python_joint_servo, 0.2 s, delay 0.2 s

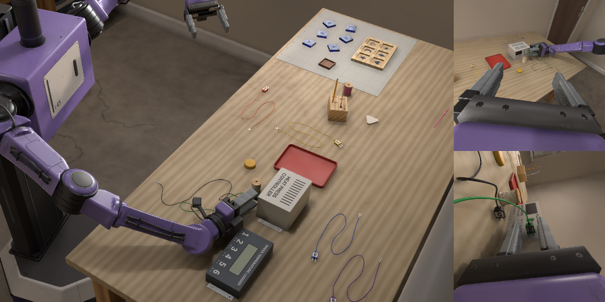R joints 72 24 76 41 46 -59 -19, 726 -95 56, 48 88 0, 0 0 100, 32. L joints 125 104 74 118 -24 -62 147, 466 315 311, 56 -78 -29, -82 -57 -3, 94. Torso joints 676. Base. Camera 928 -1169 1275, -18 70 -69, 96 29 4
right.servo_j([1.264, 0.425, 1.320, 0.713, 0.803, -1.024, -0.340])
right.gripper.move(0.032)
left.servo_j([2.185, 1.818, 1.285, 2.068, -0.411, -1.078, 2.568])
left.gripper.move(0.094)
torso.move(0.676)
base.move(0.000, 0.000, 0.000)

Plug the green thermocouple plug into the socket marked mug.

right.servo_j([1.285, 0.578, 1.321, 0.954, 0.799, -0.936, -0.434])
left.servo_j([2.185, 1.818, 1.286, 2.069, -0.412, -1.078, 2.570])
